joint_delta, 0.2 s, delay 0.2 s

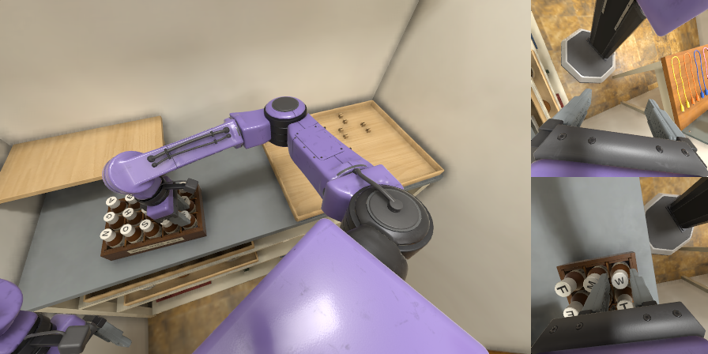R joints 83 25 91 101 -52 -123 57, 438 -60 105, -8 -15 -98, -88 48 0, 37. L joints 167 0 10 139 22 -68 66, 239 200 165, -50 1 -86, -54 77 32, 94. Torso joints 737. Base. Head -44 55. Camera 102 -50 642, 41 -40 -82, -69 -72 0

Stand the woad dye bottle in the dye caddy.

R570560593567572500508534 L499500500500500502500500 B500500500
